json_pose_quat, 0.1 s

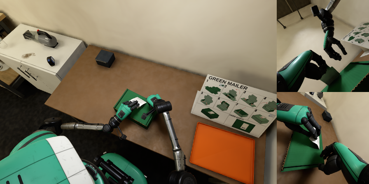R 568 -31 138, 6 -6 -100, 46 89 -2, 21, tips 15 29 124, 21 65 125, 4 65 125, -12 65 122, -28 67 110. L 524 59 146, 89 -9 -45, -42 22 -88, 0, tips 16 -43 122, 24 -55 125, 7 -57 126, -10 -43 56, -22 -42 51. Base. Camera 240 -224 1027, 36 32 -87, 56 -83 -7
{"right": {"position": [0.568, -0.031, 0.138], "rotation": [0.036, 0.238, 0.970, -0.021], "gripper": 0.021, "thumb": [0.015, 0.029, 0.124], "index": [0.021, 0.065, 0.125], "middle": [0.004, 0.065, 0.125], "ring": [-0.012, 0.065, 0.122], "little": [-0.028, 0.067, 0.110]}, "left": {"position": [0.524, 0.059, 0.146], "rotation": [0.385, -0.512, 0.679, -0.358], "gripper": 0.000, "thumb": [0.016, -0.043, 0.122], "index": [0.024, -0.055, 0.125], "middle": [0.007, -0.057, 0.126], "ring": [-0.010, -0.043, 0.056], "little": [-0.022, -0.042, 0.051]}, "base": [0.000, 0.000, 0.000]}

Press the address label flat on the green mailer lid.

{"right": {"position": [0.568, -0.029, 0.137], "gripper": 0.020, "index": [0.021, 0.064, 0.125], "ring": [-0.012, 0.066, 0.122]}, "left": {"position": [0.520, 0.062, 0.136], "thumb": [0.016, -0.044, 0.123], "index": [0.023, -0.055, 0.124]}}
